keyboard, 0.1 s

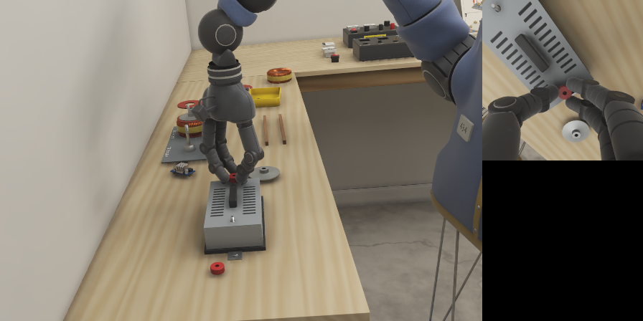R -50 418 907, 0 100 0, -74 0 67, 9, tips 0 -17 177, 15 15 178, -15 15 178. Camera 494, -4 40 92, 100 9 0

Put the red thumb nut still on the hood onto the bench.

> d1 w2 q10 x9
